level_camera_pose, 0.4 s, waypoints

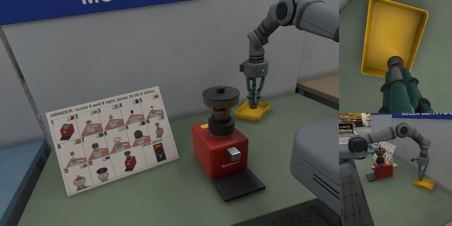R 357 455 958, 1 100 4, 97 -1 24, 21. Base. Camera 542, -5 44 90, 99 12 0
R589614489501600504597499524021 B500500500

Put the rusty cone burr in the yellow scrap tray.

R590623492500600509597498524011
